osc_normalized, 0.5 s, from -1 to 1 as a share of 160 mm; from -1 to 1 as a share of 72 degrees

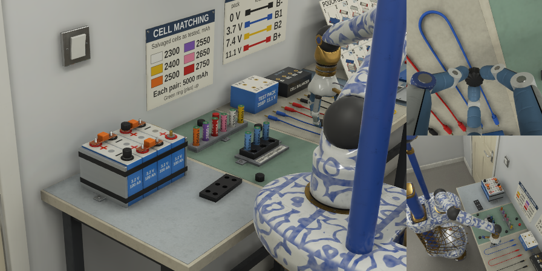R 375 -459 53, 1 -2 -100, 78 62 0, 18, tips 0 -17 146, 15 9 146, -15 8 146. Base. Camera -502 1179 853, 57 -70 -43, -77 -63 2

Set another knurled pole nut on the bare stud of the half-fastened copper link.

[0.356, 0.598, 0.336, -0.148, -0.127, 0.136, 0.95, 0.000, 0.000, 0.000, 0.000, 0.000, 0.000, 0.000, 0.000, 0.000, 0.000, 0.000, 0.000]
